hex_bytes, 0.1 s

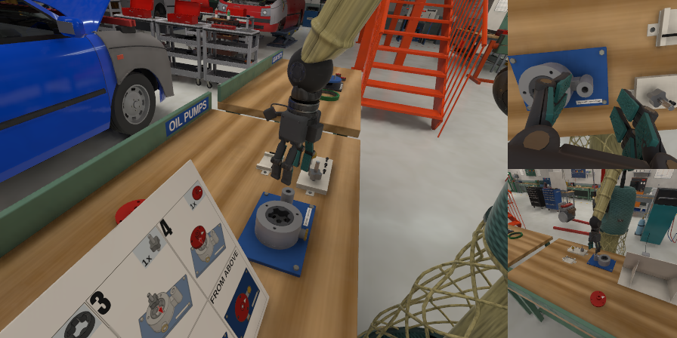R 118 348 542, 0 100 0, 65 0 76, 70. Base. Camera 477, 4 55 84, 100 -8 0

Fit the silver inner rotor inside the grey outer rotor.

8008057FD8008008005F0801800750
